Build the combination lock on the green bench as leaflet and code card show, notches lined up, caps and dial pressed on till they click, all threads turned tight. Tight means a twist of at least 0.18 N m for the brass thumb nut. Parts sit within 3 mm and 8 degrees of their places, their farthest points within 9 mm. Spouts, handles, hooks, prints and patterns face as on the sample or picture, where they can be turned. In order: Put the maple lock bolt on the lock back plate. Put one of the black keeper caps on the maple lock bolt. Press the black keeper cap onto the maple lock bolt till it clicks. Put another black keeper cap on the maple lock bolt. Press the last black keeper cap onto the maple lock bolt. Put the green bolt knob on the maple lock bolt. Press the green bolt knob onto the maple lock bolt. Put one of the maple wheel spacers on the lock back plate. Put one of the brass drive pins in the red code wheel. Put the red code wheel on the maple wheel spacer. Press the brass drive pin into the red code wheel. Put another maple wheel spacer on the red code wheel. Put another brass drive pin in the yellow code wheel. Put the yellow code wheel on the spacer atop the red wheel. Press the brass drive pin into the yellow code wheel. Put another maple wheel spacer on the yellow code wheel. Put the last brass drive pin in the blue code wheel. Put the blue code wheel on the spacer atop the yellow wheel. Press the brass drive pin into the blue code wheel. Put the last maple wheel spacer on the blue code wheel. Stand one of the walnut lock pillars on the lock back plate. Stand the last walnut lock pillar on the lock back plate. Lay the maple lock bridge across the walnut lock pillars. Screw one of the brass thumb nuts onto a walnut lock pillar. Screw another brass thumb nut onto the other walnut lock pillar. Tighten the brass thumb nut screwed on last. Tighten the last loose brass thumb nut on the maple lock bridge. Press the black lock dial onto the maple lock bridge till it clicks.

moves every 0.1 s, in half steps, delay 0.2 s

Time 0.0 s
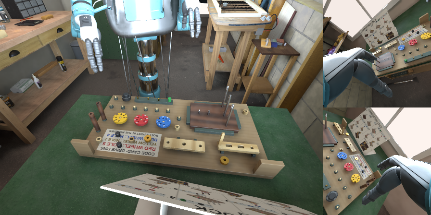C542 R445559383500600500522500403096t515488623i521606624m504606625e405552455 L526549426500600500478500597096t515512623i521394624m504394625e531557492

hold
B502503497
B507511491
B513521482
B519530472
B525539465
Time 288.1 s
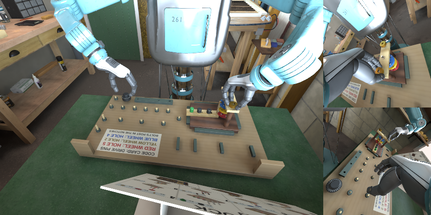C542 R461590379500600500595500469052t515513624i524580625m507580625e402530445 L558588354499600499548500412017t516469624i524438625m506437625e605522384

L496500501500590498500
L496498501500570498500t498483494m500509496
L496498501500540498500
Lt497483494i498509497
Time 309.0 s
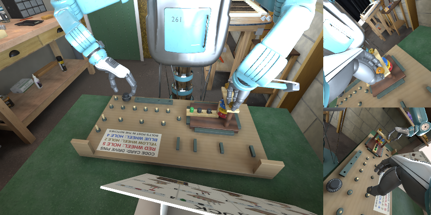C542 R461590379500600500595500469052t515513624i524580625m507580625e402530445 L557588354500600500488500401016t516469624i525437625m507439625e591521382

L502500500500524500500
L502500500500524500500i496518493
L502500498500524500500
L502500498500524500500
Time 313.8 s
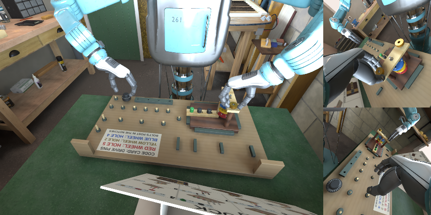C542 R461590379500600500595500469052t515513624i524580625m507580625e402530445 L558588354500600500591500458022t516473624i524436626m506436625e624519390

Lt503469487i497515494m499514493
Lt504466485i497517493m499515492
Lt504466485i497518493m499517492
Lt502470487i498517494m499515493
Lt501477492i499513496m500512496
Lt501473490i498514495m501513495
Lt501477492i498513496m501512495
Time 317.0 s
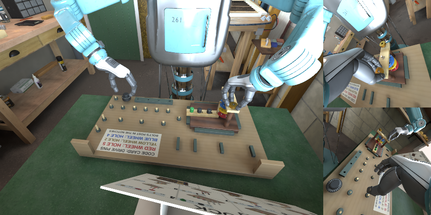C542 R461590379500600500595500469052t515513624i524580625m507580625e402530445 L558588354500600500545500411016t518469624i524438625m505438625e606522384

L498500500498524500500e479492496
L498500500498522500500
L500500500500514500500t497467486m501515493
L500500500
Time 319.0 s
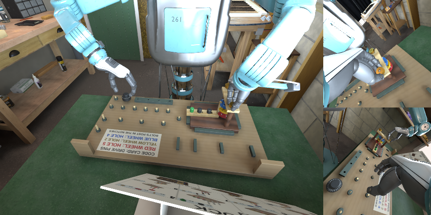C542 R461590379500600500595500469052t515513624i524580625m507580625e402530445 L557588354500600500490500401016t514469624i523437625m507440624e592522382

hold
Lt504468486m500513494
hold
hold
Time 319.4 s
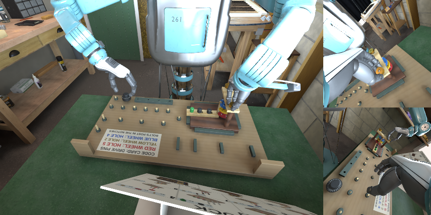C542 R461590379500600500595500469052t515513624i524580625m507580625e402530445 L558588354500600500489500401016t513469623i523437625m505440624e592522382

hold
hold
hold
Lt506468486
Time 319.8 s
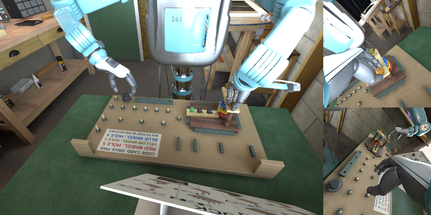C542 R461590379500600500595500469052t515513624i524580625m507580625e402530445 L558588354500600500489500401016t513469623i523437625m506440625e592522382

hold
L502498500498504500500
L502498500498514500500
L502500500500522500500
L502500500500526500500e485490497
L502498500500526500500
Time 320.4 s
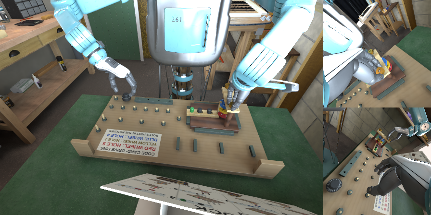C542 R461590379500600500595500469052t515513624i524580625m507580625e402530445 L558588354500600500482500402016t514469624i523437625m506440624e592521382

L502498500500526500500
L504500497500526500500
L504500497498526498500i498522491m500510495
L504500497498524498500
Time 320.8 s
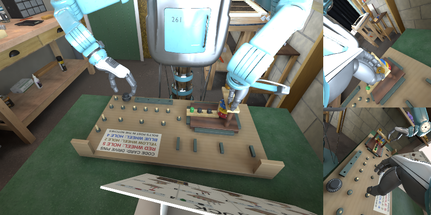C542 R461590379500600500595500469052t515513624i524580625m507580625e402530445 L557588354500600500465500406016t518469624i523436626m506442624e589520382

Lt498467485
hold
hold
Lt497480493i496514496m500506498
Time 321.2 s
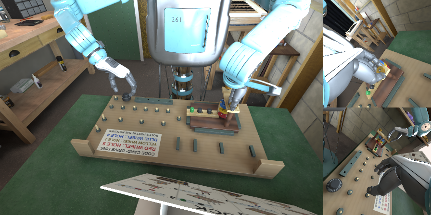C542 R461590379500600500595500469052t515513624i524580625m507580625e402530445 L557588354500600500453500412015t520469624i526436625m506442624e588520382

Lt499497499i499502499m500501499
Lt500501500i500499500m500499500
Lt500501500i500499500m500499500
Lt500502500i500499500m500498500
Lt500502500i500498500m500497500
Lt498507500i500493499m501490500
Lt497507500i499493499m501487500
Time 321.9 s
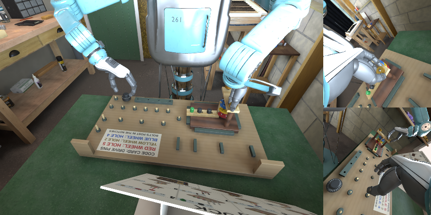C542 R461590379500600500595500469052t515513624i524580625m507580625e402530445 L557588354500600500453500412020t520472624i526433626m506440624e588520382

Lt496505501i498496500m501487501
Lt497502500m500495500
Lm500500501
Lt499500500m500503500
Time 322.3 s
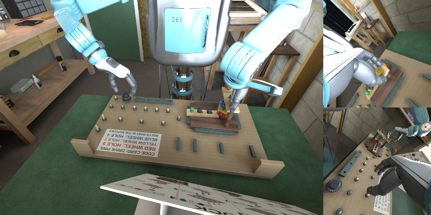C542 R461590379500600500595500469052t515513624i524580625m507580625e402530445 L558588353500600500453500412037t517478624i525427625m506426625e588520382

L500500500500498500500i500501500
L500500500500490500500m500501500
L500500500500474500500
L500500500500446502500
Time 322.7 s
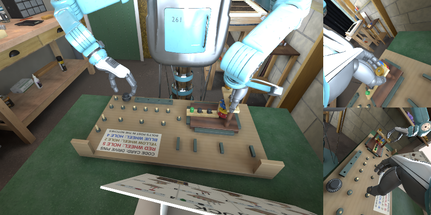C542 R461590379500600500595500469052t515513624i524580625m507580625e402530445 L558588353500600500453500412036t516478624i524428626m506428625e588520382

L500500500500424502500e537506503
L502500500500414500500
L502500500500414500500
L500500502500414502500e576500511
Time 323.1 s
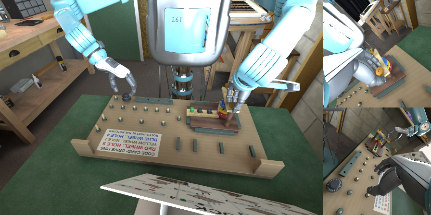C542 R461590379500600500595500469052t515513624i524580625m507580625e402530445 L558588353500600499495499400035t516478624i524428626m506428625e592521382

L500500502500418502500
L502498500500428500500
L500500500500446500500
L500500500500474502500
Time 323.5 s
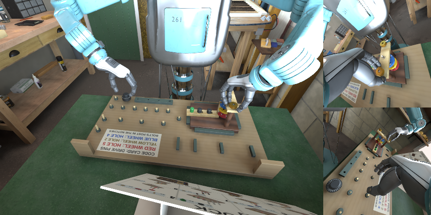C542 R461590379500600500595500469052t515513624i524580625m507580625e402530445 L558588354500600499548499412035t516478624i524428626m506428625e607521384

hold
L500500500500500500500
hold
hold
L500500500500518500500t500495500i500505500m500504500e480496492
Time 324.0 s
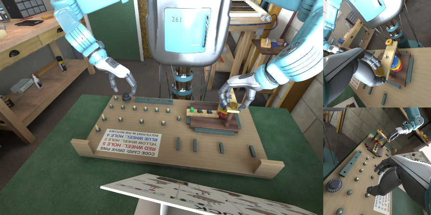C542 R461590379500600500595500469052t515513624i524580625m507580625e402530445 L558588353500600499568500427035t516478624i524428626m506428625e614521386

L500500500500534500500m500505500
L498500500500526500500t500495500i500506500m500505500
Lt499495500i500506500m500505500
Lt499496500i500506500m500505500
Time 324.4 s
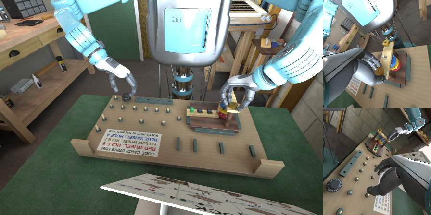C542 R461590379500600500595500469052t515513624i524580625m507580625e402530445 L558588354500600499557500418027t516474624i524433626m506432625e610521385

Lt500498500i500506500m500505500
Lt500501500i499501500m500505500
Li499500499m500505500
Lt501490498i499507498m500503499
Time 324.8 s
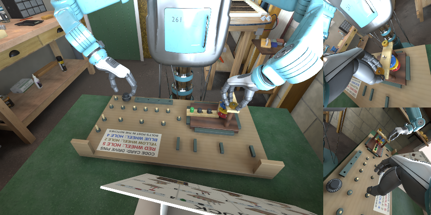C542 R461590379500600500595500469052t515513624i524580625m507580625e402530445 L558588354500600499555500417021t515473625i525437626m506437625e609521385

Lt502474491i498515495m499509495
L502500498500502500500t504464485i497520493m499514492
L500500500500510500500t503469487i497518493m499513493
L500500500500520500500t504470488
L500500500500524500500
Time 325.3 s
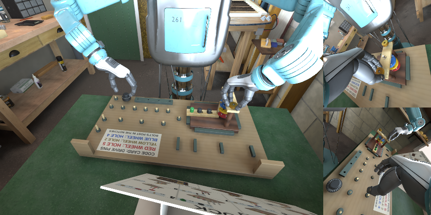C542 R461590379500600500595500469052t515513624i524580625m507580625e402530445 L558588354500600500555500416017t515470624i525438626m506439625e609521385

L500500500500524500500t503469487i496519493m500513493
L500500500500524500500t503465484i495521492m500515492
L500500500500524498500t502462481i494522491m500517492
L500498502500524498500t502460480i494523490m500517491
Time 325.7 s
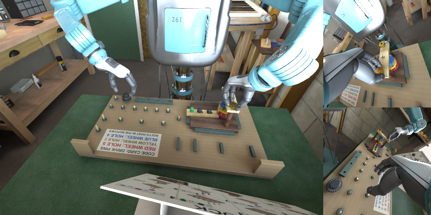C542 R461590379500600500595500469052t515513624i524580625m507580625e402530445 L558588353500600500543500410016t517470624i525438626m505440624e605522384

L500498502500522500500t501461480
L502500500500514500500i496525490
hold
Lt496460479m497515492
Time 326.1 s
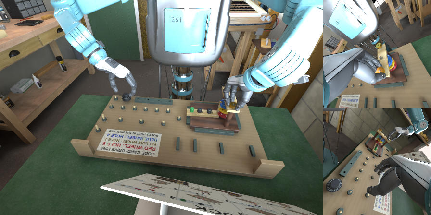C542 R461590379500600500595500469052t515513624i524580625m507580625e402530445 L557588354500600500527500404016t520470624i525438626m507441624e600522383

Lt495459479i501526489m497513493
hold
Lt495460479
Lt496461480i491520491m501514492
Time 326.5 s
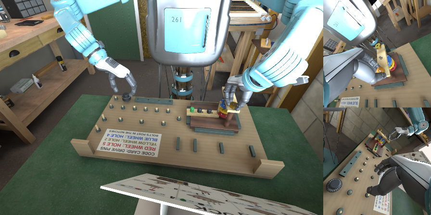C542 R461590379500600500595500469052t515513624i524580625m507580625e402530445 L557588353500600500523500403015t521470624i520436626m506442624e599522383

Li490514494m502518491
L496498503500508500500e491492498
L495500503500516500500t498465482i491520491m501520491
L498500502500520500500i491524489m499518491
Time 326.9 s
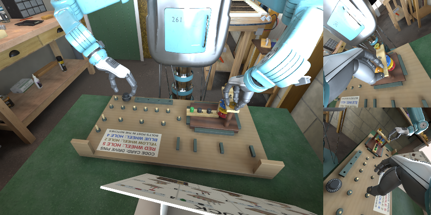C542 R461590379500600500595500469052t515513624i524580625m507580625e402530445 L558588353500600500524500403011t517466623i529442625m503438624e600522383

L500500502500522500500
L498500502498518500500
Lt494462480i502530487m501515492
L502500500500504500500
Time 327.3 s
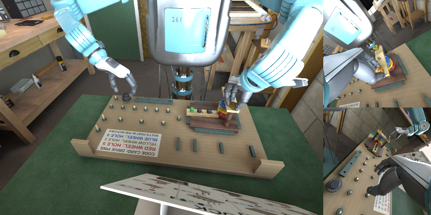C542 R461590379500600500595500469052t515513624i524580625m507580625e402530445 L558588353500600500512500401016t520468624i517435626m504441624e596522382

Lt490462480m500513493
hold
Lt491463481i497527489m499512494
Lt495482494i499513496m500506498
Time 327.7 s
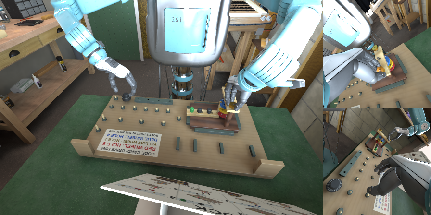C542 R461590379500600500595500469052t515513624i524580625m507580625e402530445 L557588354500600500508500400015t523469624i522435626m506442623e595522382

Lt501500500i497499500m501500500
Lt501502500i493496501m501499500
Lt500502500i497497500m501499499
Lt499502500i499498500m501498500
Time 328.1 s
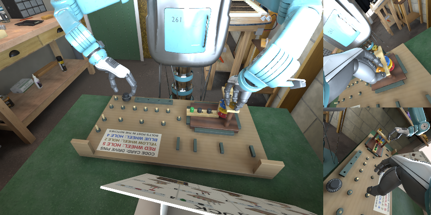C542 R461590379500600500595500469052t515513624i524580625m507580625e402530445 L557588353500600500508500400014t522469624i528438626m505442624e595522382

Lt499503500i499497500m501496500
Lt495509500i499492499m501488501
Lt494507500i499491499m501485501
Lt494505500i500494499m501487501
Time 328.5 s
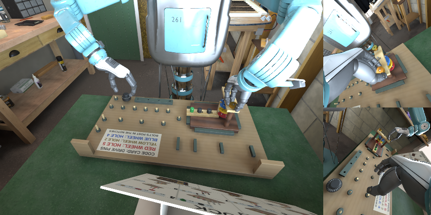C542 R461590379500600500595500469052t515513624i524580625m507580625e402530445 L557588353500600500507500400021t523472624i523433626m506440624e595522382

Lt496501500i501500499m500496500
Li501503500m500501500
Lm500503500
L500496500500494500500
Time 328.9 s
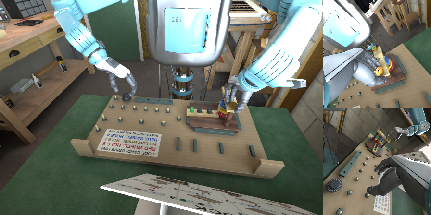C542 R461590379500600500595500469052t515513624i524580625m507580625e402530445 L558588353500600500507500400039t517479624i523426625m507425625e595522382

L500492500500486500500t499500500
L500490500500460500500
L500494500500424500500e567492511
L500496500500402500500
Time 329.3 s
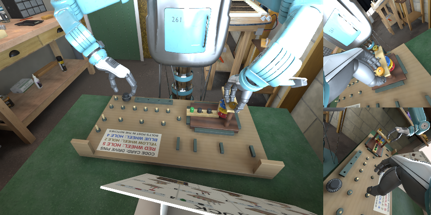C542 R461590379500600500595500469052t515513624i524580625m507580625e402530445 L557587353500600500512500401036t516479624i523428625m507428625e597521382

L502496500500394502500
L500496502500392502500e605486538
L500496502500390502500
L500494500500394502500
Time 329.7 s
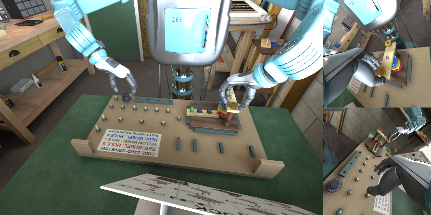C542 R461590379500600500595500469052t515513624i524580625m507580625e402530445 L558586353501600500569499428036t515479624i523428625m507428625e614520386

L500496500498402502500e567466542
L500496500498412500500
L500496502500426502500
L498498500500440502500e508450511
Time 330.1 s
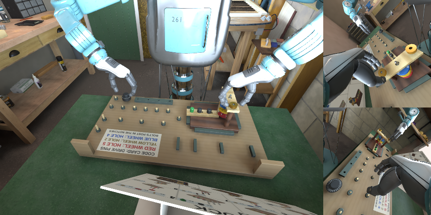C542 R461590379500600500595500469052t515513624i524580625m507580625e402530445 L558586353501600499600499496036t515479624i523428625m507428625e631515395

L500498500500446502500e499456504
L498496502502446502500e503480505
L498500502502444500500e514518507
L500498498500440500500e518546509
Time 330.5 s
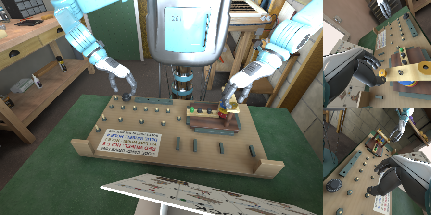C542 R461589379500600500595500469052t515513624i524580625m507580625e402530445 L558585353500600499591500542036t515479624i523428625m507428625e634505397

L502498498498438500500e511556506
L501494496498424500500
L500494498498406500500
L498496498498396500500
